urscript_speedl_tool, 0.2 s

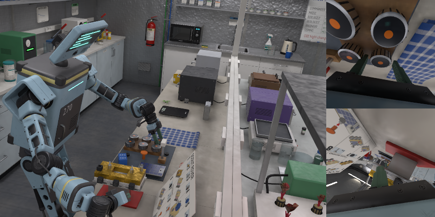R -75 851 1115, 44 33 84, -76 63 15, 0. L 56 898 1740, 41 90 -10, 26 -1 97, 69. Base. Camera 953, 3 37 93, 100 -9 0

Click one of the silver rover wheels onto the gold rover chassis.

speedl(in_tool([0.000, 0.000, 0.000, 0.00, 0.00, 0.00]), a=5) # right
rq_move(255) # right
speedl(in_tool([0.009, -0.004, 0.021, 0.00, 0.00, 0.00]), a=5) # left
rq_move(95) # left
set_base([0.000, 0.000, 0.00])
